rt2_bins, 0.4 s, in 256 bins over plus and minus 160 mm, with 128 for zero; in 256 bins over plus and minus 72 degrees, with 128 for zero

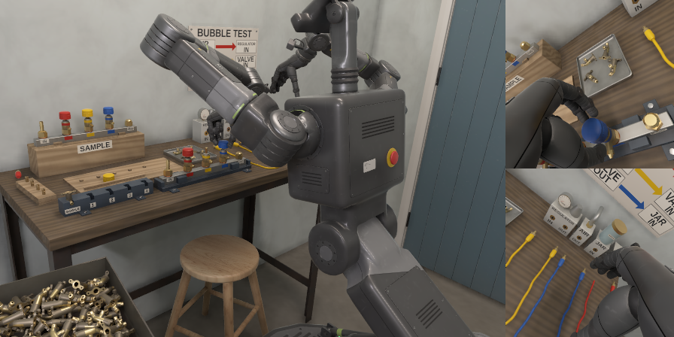R 452 -224 234, 0 0 -100, 100 0 0, 96, tips 15 -12 123, 21 106 124, 4 106 125, -13 107 122, -28 104 102. L 443 53 102, -2 0 -100, -98 -17 2, 35, tips 15 -22 124, 24 -72 125, 7 -72 125, -10 -41 57, -22 -42 52. Base. Camera -509 857 479, 67 -66 -35, -69 -73 6

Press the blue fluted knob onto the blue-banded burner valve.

0 128 128 128 128 128 128 0 128 128 128 128 128 128 128 128 128 128 128 128 128 128 128 130 128 139 127 127 129 159 128 128 128 128 128 128 128 127 128 128 128 130 129 129 131 128 128 128
